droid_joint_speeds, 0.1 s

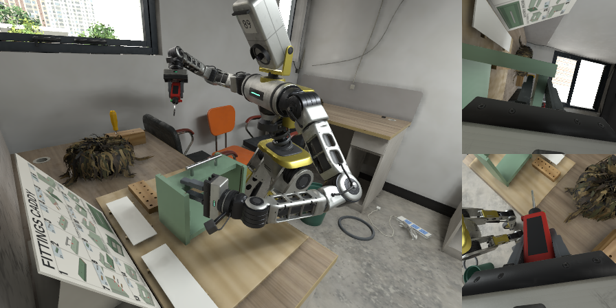R joints 80 79 -55 110 -61 89 -38, 384 -282 301, 13 53 -84, 96 -27 -2, 42. L joints -6 50 5 97 138 -47 3, 473 295 168, 64 -76 0, -1 0 100, 24. Torso joints 355. Base. Camera 587 832 533, -38 -82 -43, -92 39 6

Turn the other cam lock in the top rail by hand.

[0.00, 0.00, 0.00, 0.00, 0.00, 0.00, 0.00, 0.71, 0.65, 0.03, -0.38, -0.65, 0.09, -0.94, -0.09, 0.78, 0.000, 0.000, 0.000, 0.00]
